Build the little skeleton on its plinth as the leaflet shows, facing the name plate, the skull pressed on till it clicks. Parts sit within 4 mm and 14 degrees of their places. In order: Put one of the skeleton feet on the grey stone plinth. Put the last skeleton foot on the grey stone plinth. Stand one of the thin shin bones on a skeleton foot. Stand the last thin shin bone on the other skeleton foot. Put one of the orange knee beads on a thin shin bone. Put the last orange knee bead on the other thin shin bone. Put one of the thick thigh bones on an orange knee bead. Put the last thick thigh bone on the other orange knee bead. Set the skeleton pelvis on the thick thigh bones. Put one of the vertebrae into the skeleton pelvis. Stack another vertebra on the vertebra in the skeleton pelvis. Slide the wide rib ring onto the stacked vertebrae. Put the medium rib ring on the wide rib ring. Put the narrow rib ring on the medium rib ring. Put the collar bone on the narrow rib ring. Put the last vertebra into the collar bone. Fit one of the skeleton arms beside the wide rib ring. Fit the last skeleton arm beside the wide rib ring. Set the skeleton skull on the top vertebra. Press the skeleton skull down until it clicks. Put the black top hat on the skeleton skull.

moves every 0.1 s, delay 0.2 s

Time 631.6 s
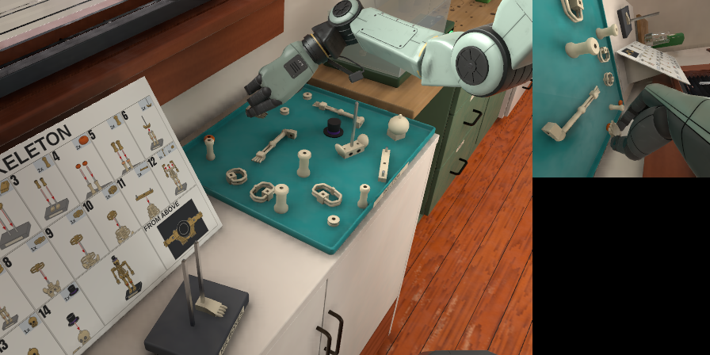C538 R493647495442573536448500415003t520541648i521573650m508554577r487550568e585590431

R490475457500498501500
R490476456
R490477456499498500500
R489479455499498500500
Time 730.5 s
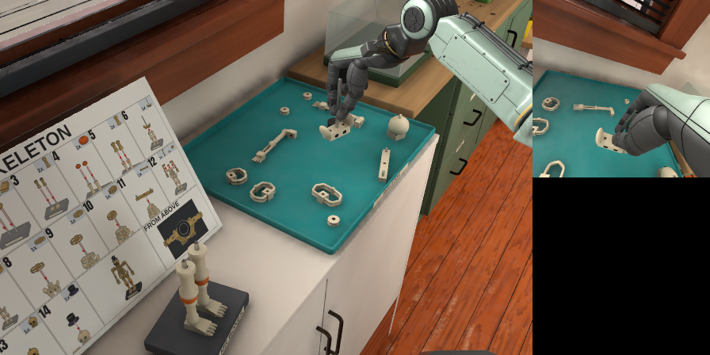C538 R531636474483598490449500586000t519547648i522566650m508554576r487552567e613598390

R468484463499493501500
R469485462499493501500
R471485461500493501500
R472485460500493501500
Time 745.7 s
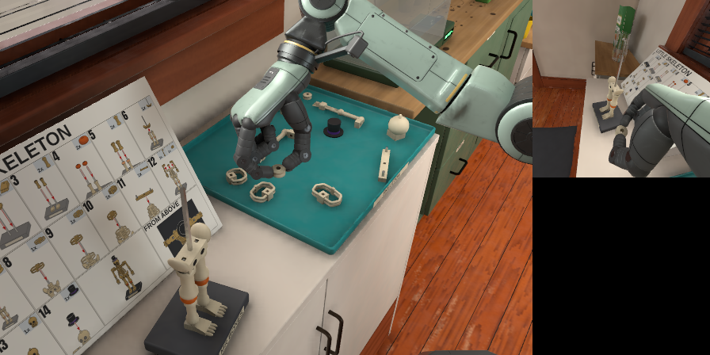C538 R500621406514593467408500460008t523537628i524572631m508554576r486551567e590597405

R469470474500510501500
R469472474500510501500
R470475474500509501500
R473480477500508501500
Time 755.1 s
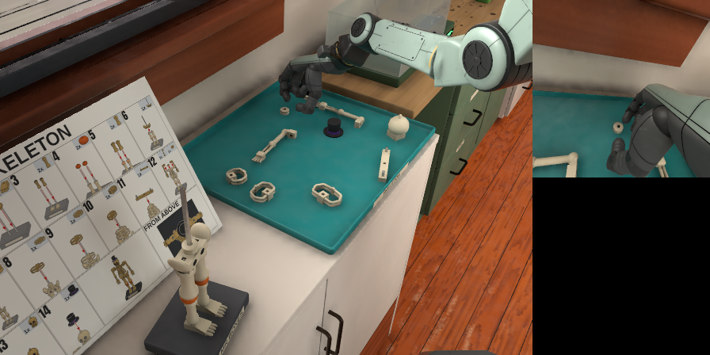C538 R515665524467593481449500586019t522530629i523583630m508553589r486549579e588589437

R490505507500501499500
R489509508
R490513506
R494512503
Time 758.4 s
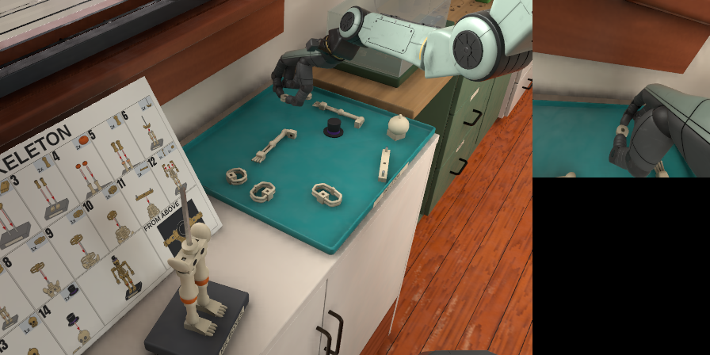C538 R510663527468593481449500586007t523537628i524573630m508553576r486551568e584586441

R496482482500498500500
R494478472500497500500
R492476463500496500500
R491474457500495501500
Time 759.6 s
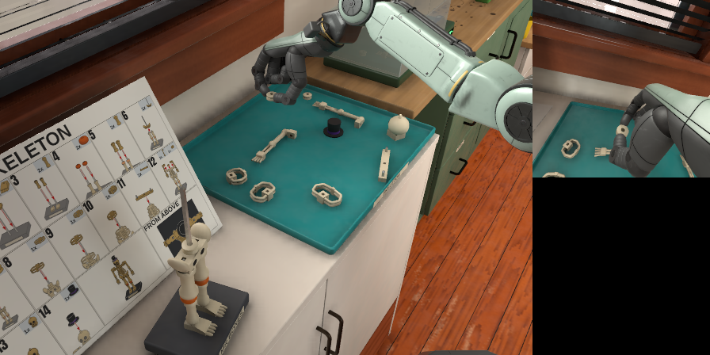C538 R501634478472593477435499576007t523537628i524573630m508554576r486552568e596597408

R489479451499495501500
R489480450499495501500
R490481450499494500500
R490480451499494500500
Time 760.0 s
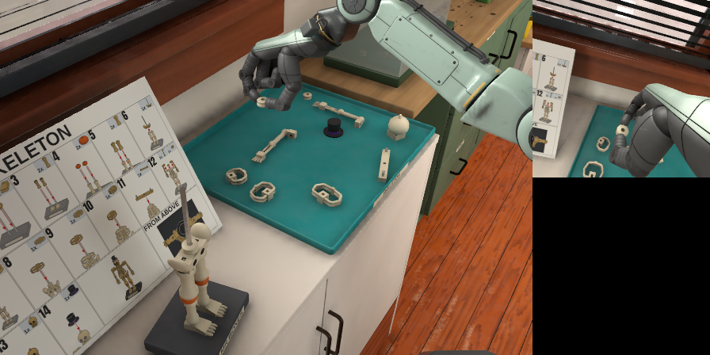C538 R496625456473593475429499571007t523537628i524573630m508554576r486552568e601598402

R489481451499495500500
R489481450499494500500
R489481450499494500500
R489482451499495500500
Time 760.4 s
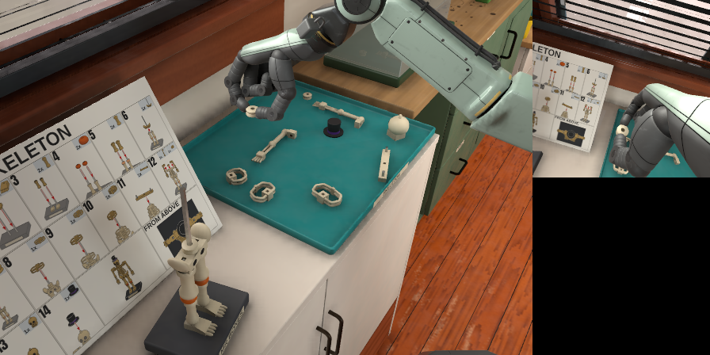C538 R492616434476593473424499565007t523537628i524573630m508554576r486552568e603599399

R489482450499495500500
R490482450499494500500
R489483450500494500500
R489484450500495500500
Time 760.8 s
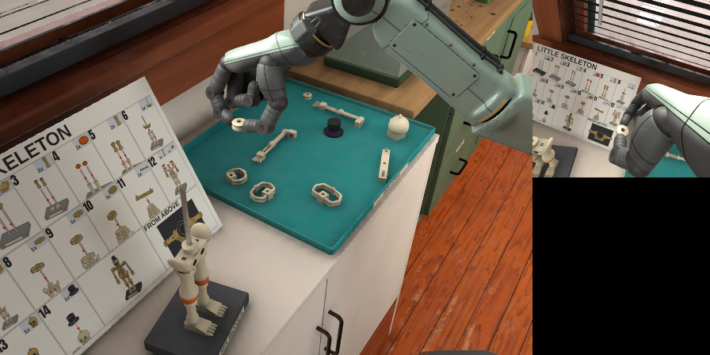C538 R488608412478593471419499559007t523537628i524573630m508554576r486552568e601598398

R489485450499495500500
R490487452499494500500
R491491457499495500500
R493494465499496500500
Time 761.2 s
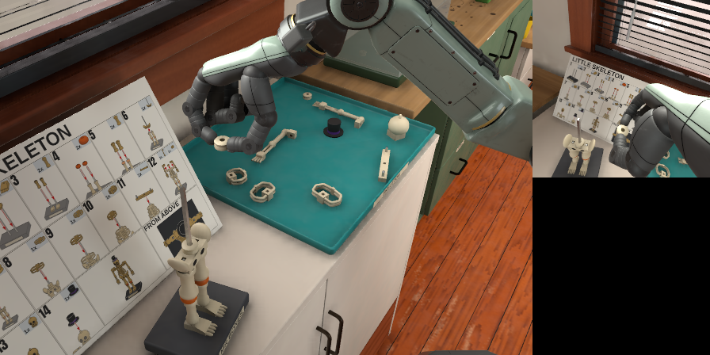C538 R484601390480593470415499553007t523537628i524573630m508554576r486552568e594598397

R495499476
R497503485499498500500
R499503494
R500501499
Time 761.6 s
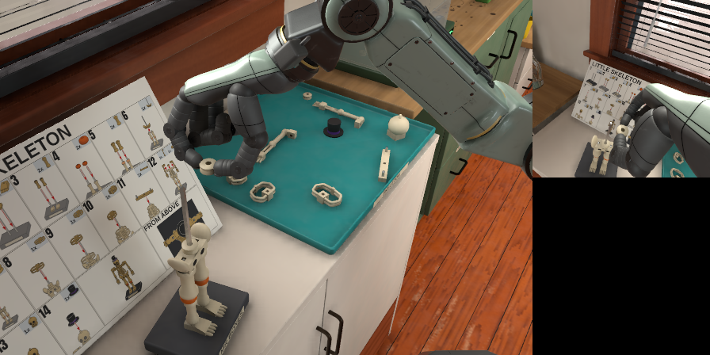C538 R481601378481593469413499549007t523537628i524573630m508554576r486552568e591597395

hold
hold
R494500499
R487501498501500501500
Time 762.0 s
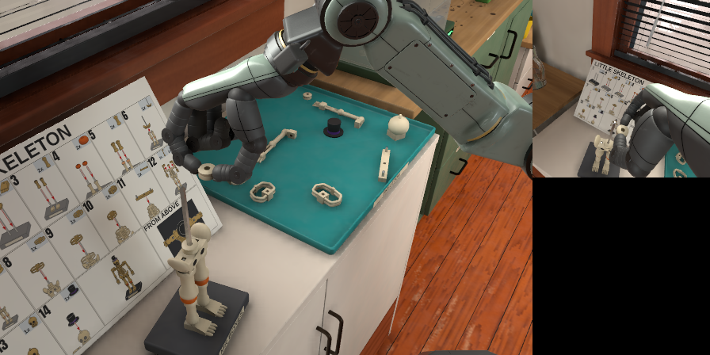C538 R481601378482593468413499549007t523537628i524573630m508554576r486552568e591597395

R484502497
R484503498
R489504499
R494504499
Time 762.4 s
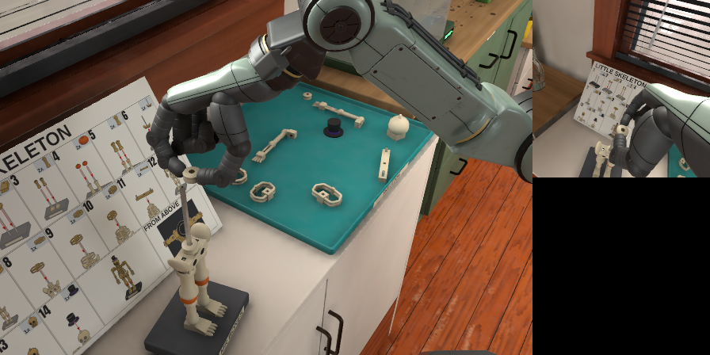C538 R475602377481593469413498549007t523537628i524573630m508554576r486552568e586597394

R498503499
R500504500
R500505500
R500504500
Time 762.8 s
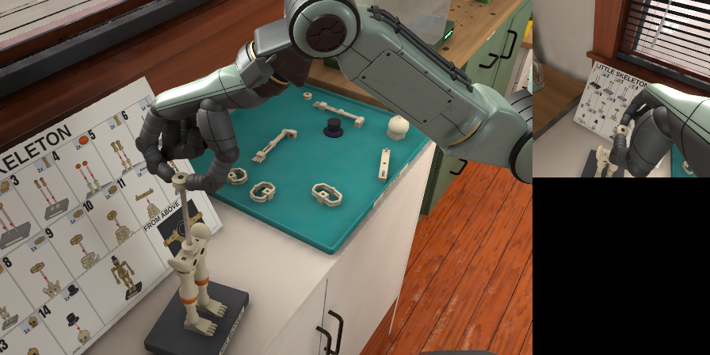C538 R474604376481593469413498549007t523537628i524573630m508554576r486552568e586596394

R500504500
R500504500
hold
hold
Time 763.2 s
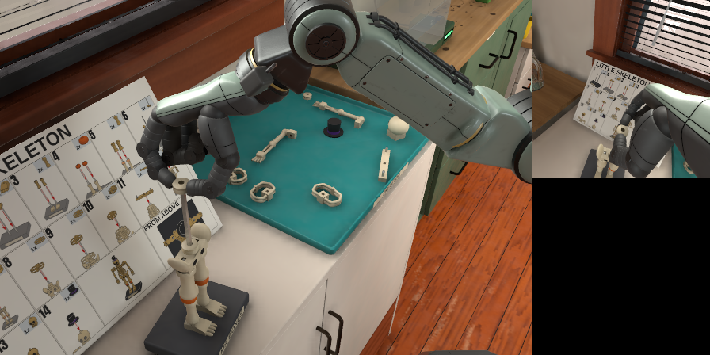C538 R473606376481593469413498549007t523537628i524573630m508554576r486552568e587597394

hold
R500505501t501503499
R500510501
R500515500
R500519500
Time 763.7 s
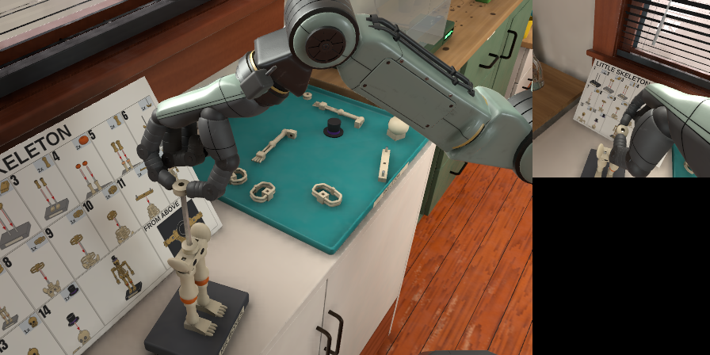C538 R473607377481593469413498549007t523537628i524573630m508554576r486552568e588597394

R500521500
R500522500
R501522500
R501521500
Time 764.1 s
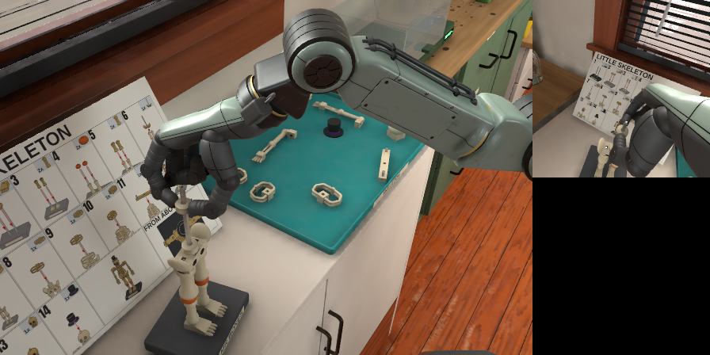C538 R473616377481593469413498549007t523537628i524573630m508554576r486552568e592598395

R500520500
R500519500
R500514500
R500509500
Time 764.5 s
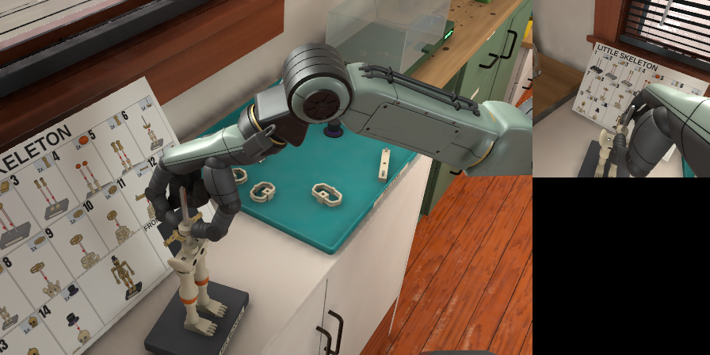C538 R473625377481593469413498549007t523537628i524573630m508554576r486552568e595598395

R500504500
hold
hold
R500499500t500502500i500498500
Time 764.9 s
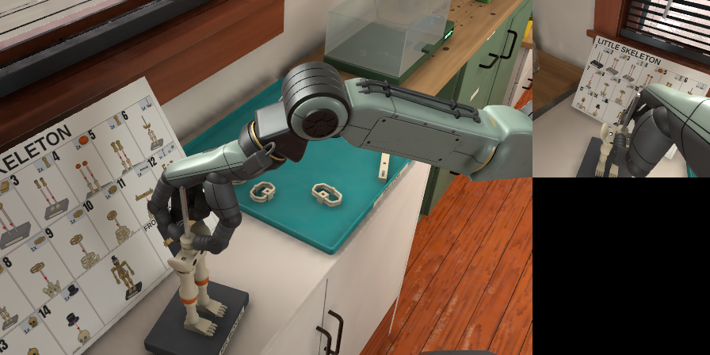C538 R473629376481593469413498549007t523537628i524573630m508554576r486552568e595598395

Rt501500500i500499500
R500498500t500499500i500501500
R500497500
R501494502t500499499i500501499
R502491504t500498500i500501500
R503489505t500494500i500506499m500500501r500500501
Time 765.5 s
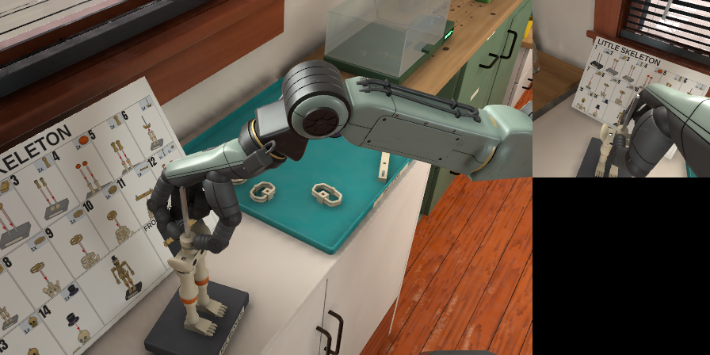C538 R473628377481593469413498549009t523536628i524575631m508554576r486552568e595598395

R503489504t499494501i499507500m500499506r500498505
R502492502t499497500m500498509r500499506
Rt499500500m500498509r500499506
Rm500500507r500499506
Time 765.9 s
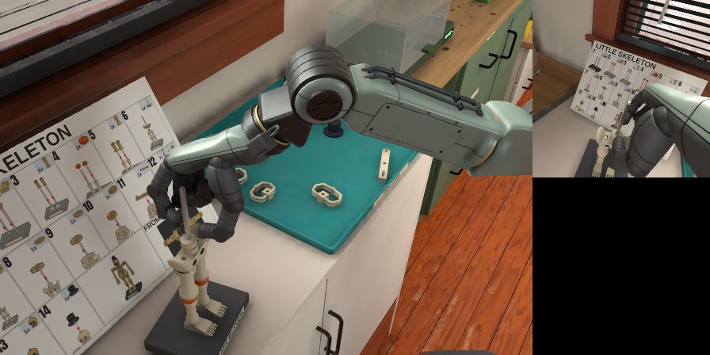C538 R475623378481593469413498549018t523530628i524581630m508553579r486550570e595598396

Rm500501505r500499505
R500499501t500498500i499502500r500499504
R503496506500498500500t500494500i499506500m500500502
R507494512500495500500t500492501i499508500r500499502
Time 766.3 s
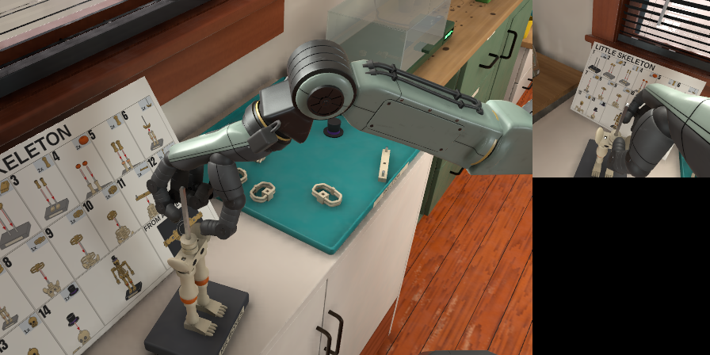C538 R475623378481593469413498549017t522531628i523582630m508552588r487549578e595598396

R513497521501491500500
R518502530501488500500
R522508536501486500500t500499500
R525512540501484500500
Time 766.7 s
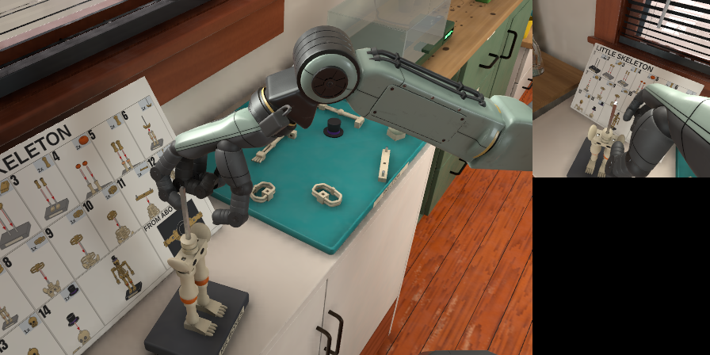C538 R479621385484593468408498540029t522523629i522590630m508552589r487548580e600598397

R526516541501483500500
R525518541502483499500
R525519541502483499500
R525520541502482500500
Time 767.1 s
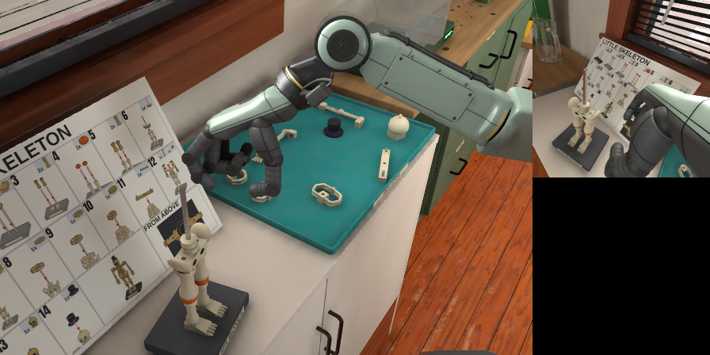C538 R490627403492594466401497516030t522522629i522590630m508552589r487548580e604599398

R526522541502482500500
R526522541502482499500
R525523541502482499500
R525524540502482499500
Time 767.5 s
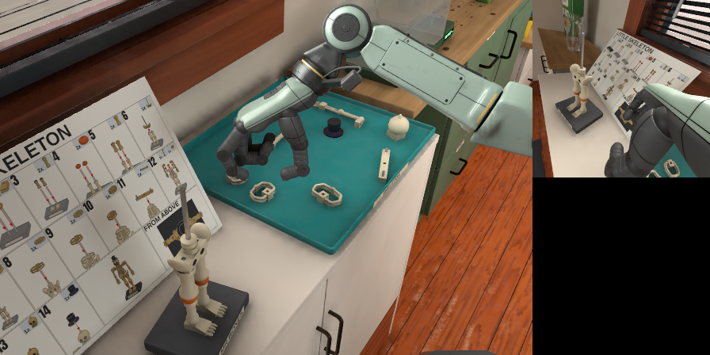C538 R502636421500595467401496489030t522522629i522590630m508552589r487548580e600598402

R525525539503482499500
R525526539503482499500
R525527538503482498500
R524528536503482498500
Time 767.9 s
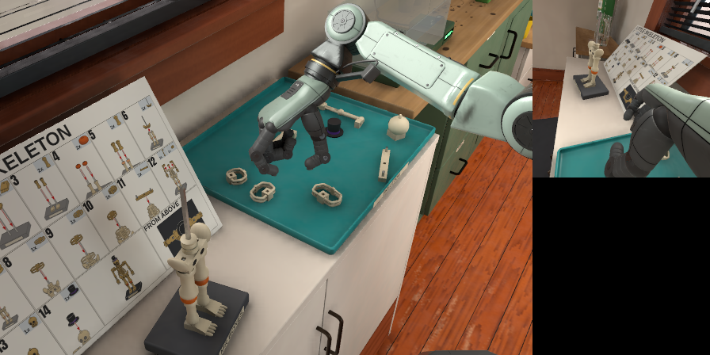C538 R513647439508595471407497463030t522522629i522590630m508552589r487548580e593597411

R521527530502484499500
R517524524502487499500
R512519515502490499500
R507514506502493499500
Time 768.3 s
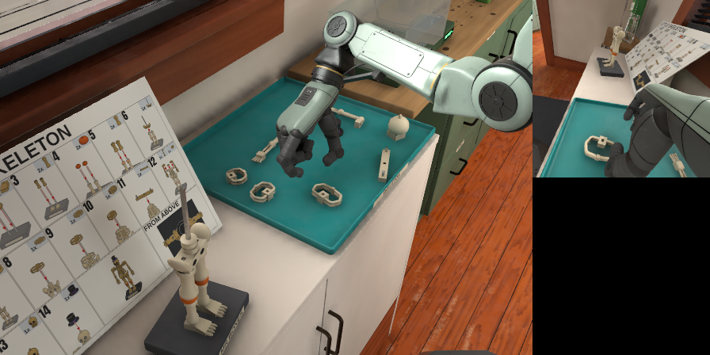C538 R524659454515596476419498441030t522522629i522590630m508552589r487548580e587593423

R503508501
hold
hold
R501500496
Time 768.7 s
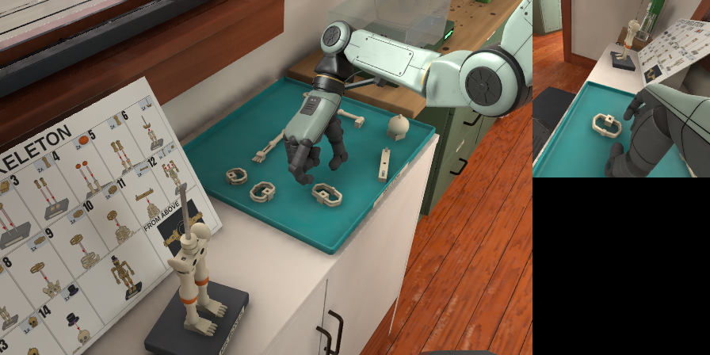C538 R527665457518596479425500434030t522522629i522590630m508552589r487548580e586592426

R502502490
R504504484
R505506482
R504510486
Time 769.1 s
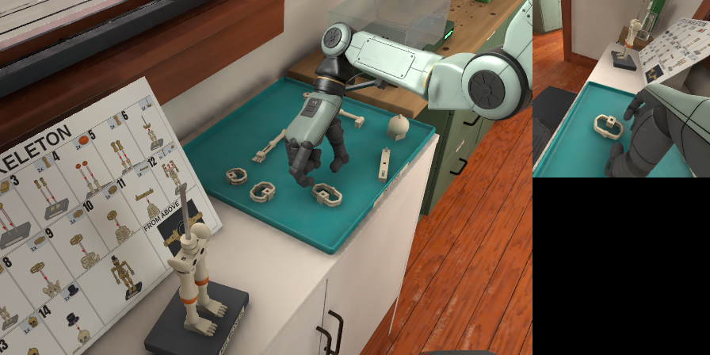C538 R527665454518596479425500434030t522522629i522590630m508552589r487548580e588594422

R502513493
R500512497
R500509500
R500504500
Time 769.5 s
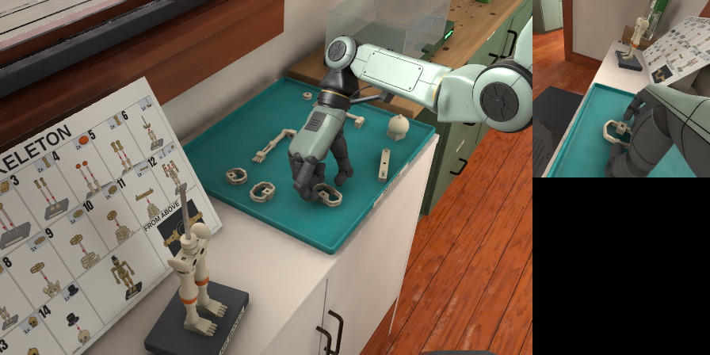C538 R529670449518596479425500434030t522522629i522590630m508552589r487548580e589595420

R500501500
hold
hold
Rt500502500i500498500
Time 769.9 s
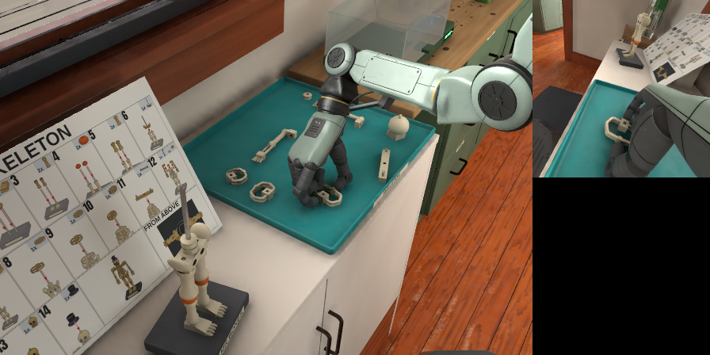C538 R529671449518596479425500434030t522522629i522590630m508552589r487548580e589594420

Rt500505500i500495500
hold
Ri501495500
Rt500504500i501495500
Ri501495500
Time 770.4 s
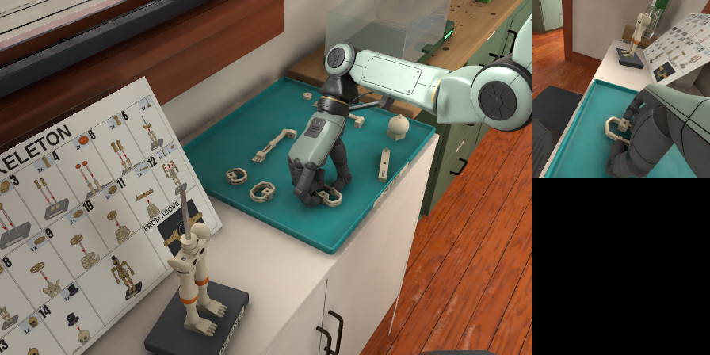C538 R529671449518596479425500434023t522527629i522586630m508552589r487548580e589594420

Rt500499500i500499500
Rt500501499i500498499m500500498r500501497
R500499500t500503498i500497498m500499496r500500496
R500495500
R500490500t501505499i501495499m500500496r500500496
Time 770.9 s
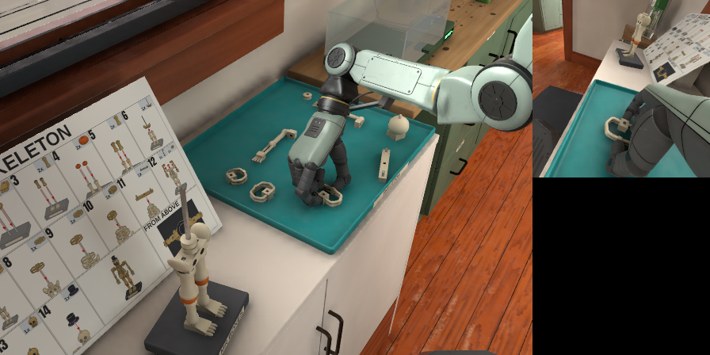C538 R529671449518596479425500434022t522527629i523583630m508552588r486549579e589594420

R500485500m500500496
R500483499m500500496r500500497
R500486500t500504499m500500496r500501497
R500490500
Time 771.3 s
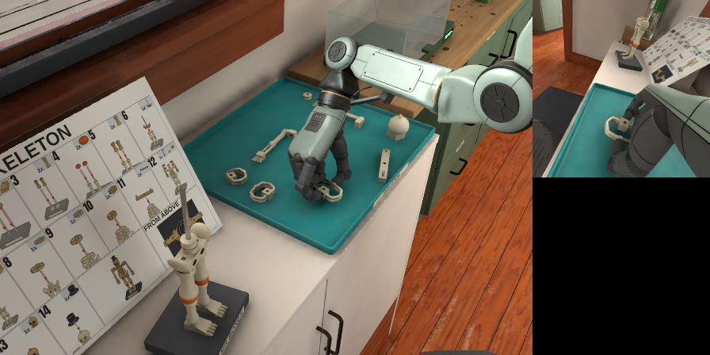C538 R529666449518596479425500434020t523528629i523583630m508552583r486549574e590595418

R500495500m500500496r500501497
hold
Rm500501497r500501497
hold
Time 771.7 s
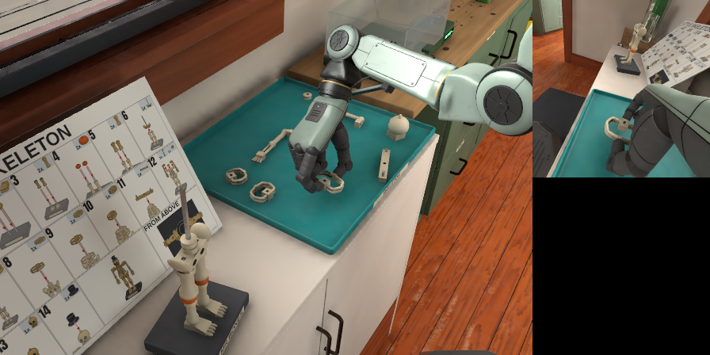C538 R529663449518596479425500434020t522529629i523583631m508552579r486550571e590595418

R500498500
R499493499500502500500m500501499r500501499
R497487496500505500500
R493479490500508500500
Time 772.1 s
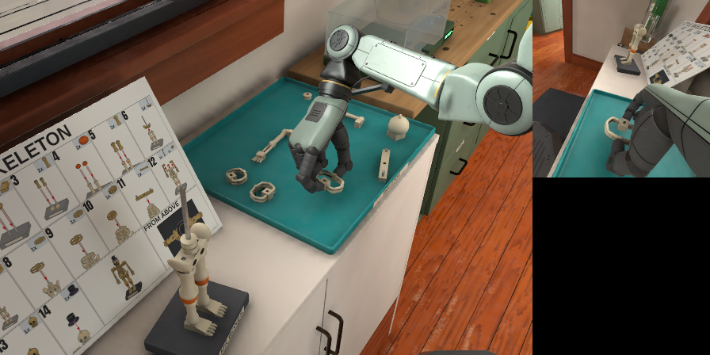C538 R529662449518596479424500435020t522529629i523583631m508553577r486551568e590595418

R488473484500511500500
R484468479500513500500
R481465474499515500500
R478464471499516501500
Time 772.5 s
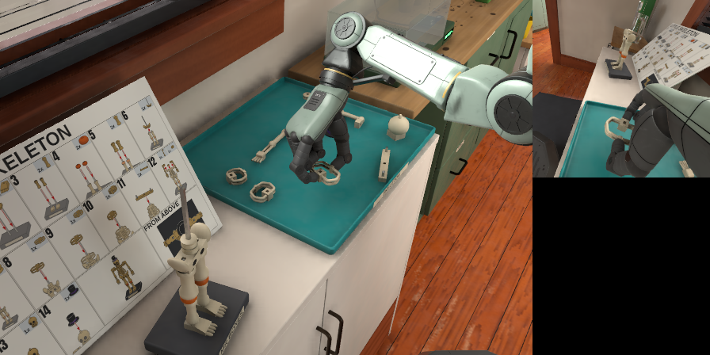C538 R524652444515596477416501446021t522529629i523583631m508554576r486551568e595597411

R477464470499516501500
R477465469499516501500
R477466468499517501500
R476467468499517501500
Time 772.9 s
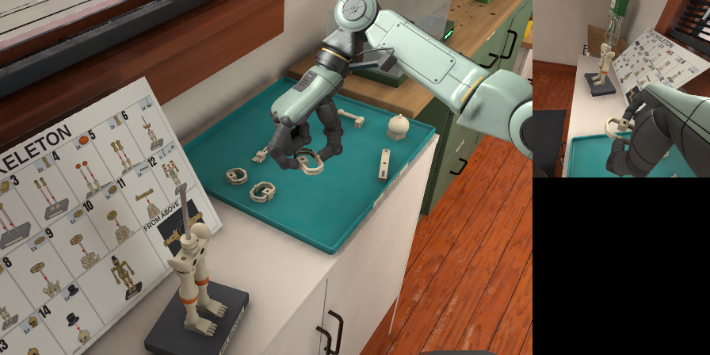C538 R515636431509596474405500468021t522529629i523583631m508554576r486551568e600598403

R476467468500516501500
R476468467500516501500
R475469467499516501500
R475470467499516501500
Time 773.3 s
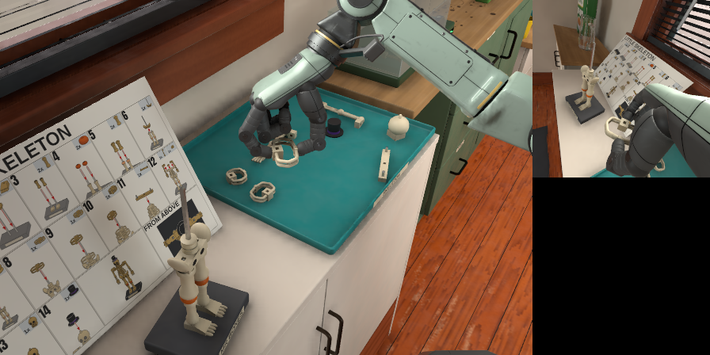C538 R504621417501596474400499492021t522529629i523583631m508554576r486551568e602599399

R474470466499517501500
R474472465499516500500
R475475466499515500500
R478480470499513501500
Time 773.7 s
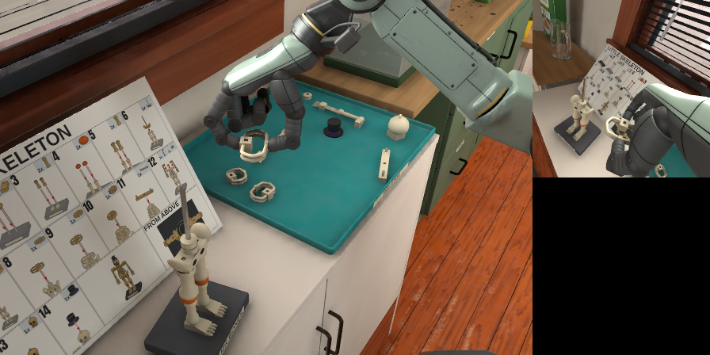C538 R492607401494596474402499518021t522529629i523583631m508554576r486551568e596598399

R482487475500511501500
R487495482500508501500
R492501489499505501500
R496502496
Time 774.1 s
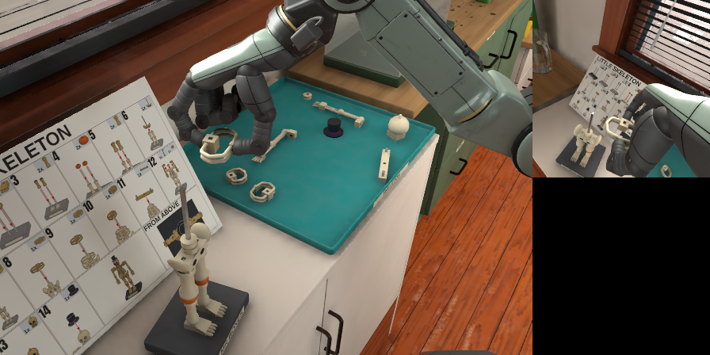C538 R483600389489596475407498536021t522529629i523583631m508554576r486551568e589597397

R499501500
hold
hold
R498500494
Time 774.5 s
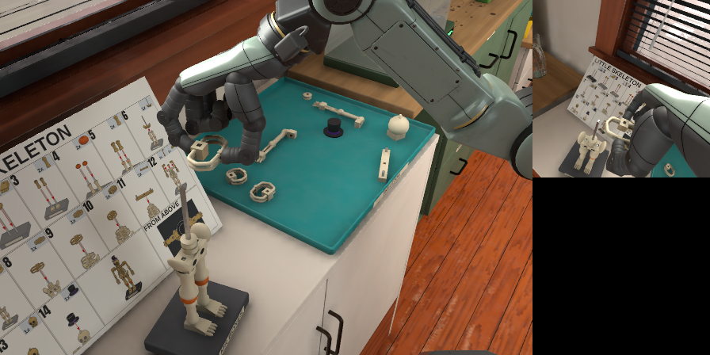C538 R481600387487596475408498539021t522529629i523583631m508554576r486551568e588597396

R495500488
R493501484501500499500
R492502482
R493503483
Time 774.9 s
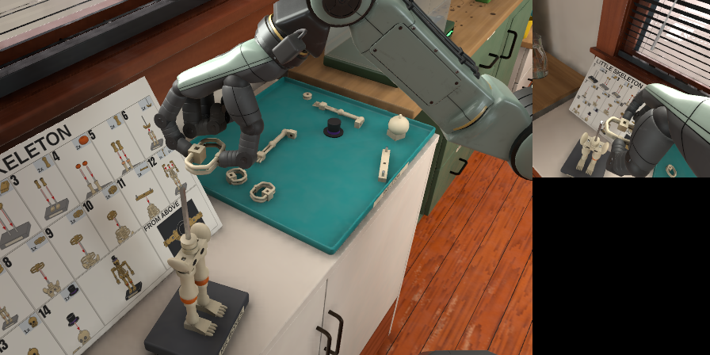C538 R480601384488596475408498539021t522529629i523583631m508554576r486551568e586597395

R494503486
R496503491
R498504495
R499504498
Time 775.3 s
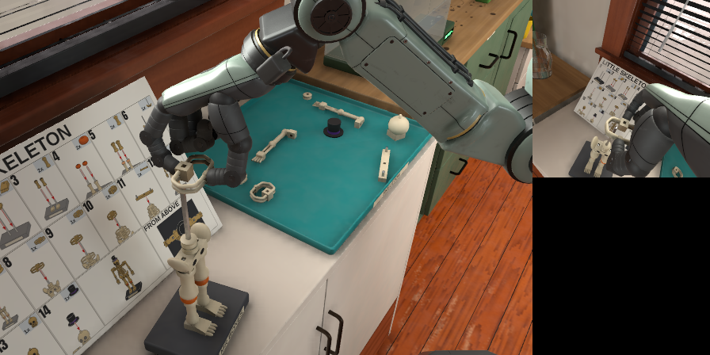C538 R477602377488596476408499539021t522529629i523583631m508554576r486551568e584596394

R500504500
R501504501
R501504501
R500504500
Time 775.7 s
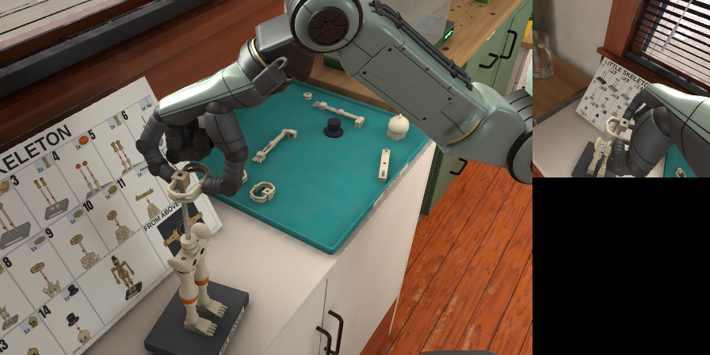C538 R477604376488596476408498539021t522529629i523583631m508554576r486551568e585596394

R499504500
hold
R500500500
hold
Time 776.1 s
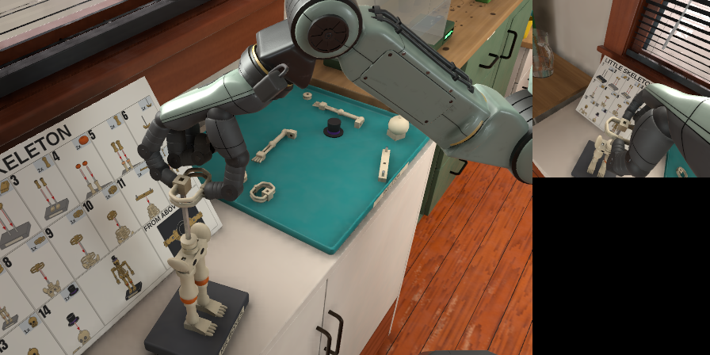C538 R477606376488596476408499539021t522529629i523583631m508554576r486551568e586596394

hold
R500504500
R500509500
R500513500
R500516500
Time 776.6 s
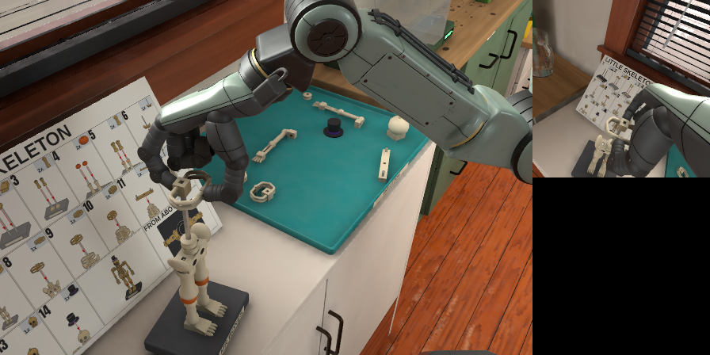C538 R477607376488596476408499539021t522529629i523583631m508554576r486551568e587597394

R501519500
R501520500
R500520500
R500519501
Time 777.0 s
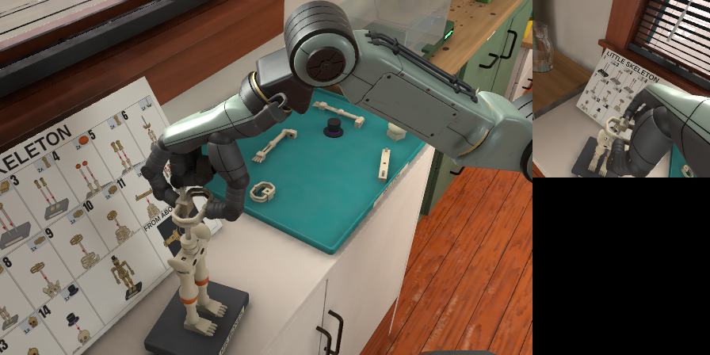C538 R477615376488596476408499539021t522529629i523583631m508554576r486551568e590597394

R500518501
R500516500
R500512500
R500507500
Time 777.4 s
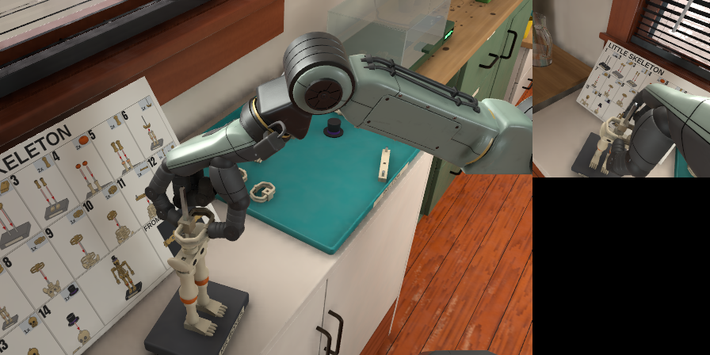C538 R477624376488596475408499539021t522529629i523583631m508554576r486551568e593598395

R500504500
hold
hold
hold
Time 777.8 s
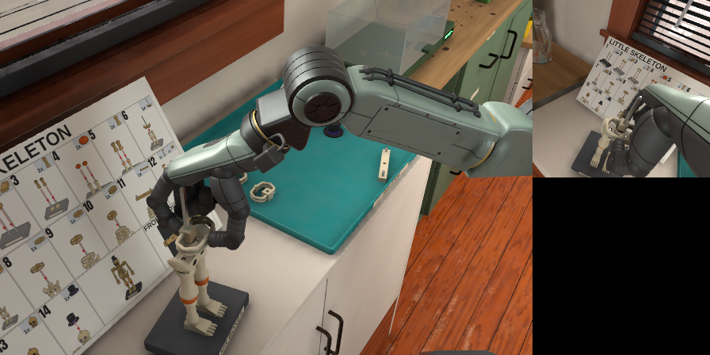C538 R477626376488596476408499539021t522529629i523583631m508554576r486551568e594598395

R500499500t500502500i500497499
Rt500499500i500499500
R500498500i500501500
R501498500
R501496501t500499500i500501500
R501493503t500498500i500501500
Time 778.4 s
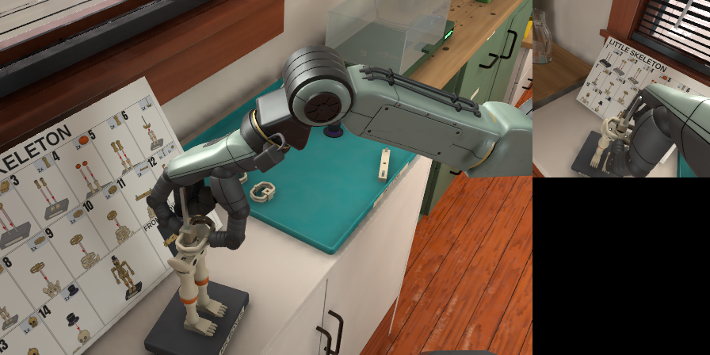C538 R477625376488596476408498539022t522527629i523584631m508554576r486551568e594598395

R502487504t499494500i499505499m500500501r500500501
R502484504t499494502i499507501m500499506r500498505
R502486504t499496501i499505501m500500507r500499506
R501490503t500499501m500500507r500499506
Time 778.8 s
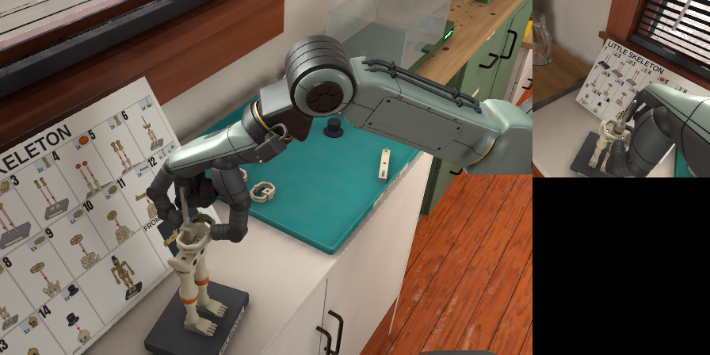C538 R477621377488596476408498539028t522524629i522587630m508554576r486551568e593598395

R500495501m500500507r500499506
R500498500m500499506r500499506
Rm500499505r500499504
hold
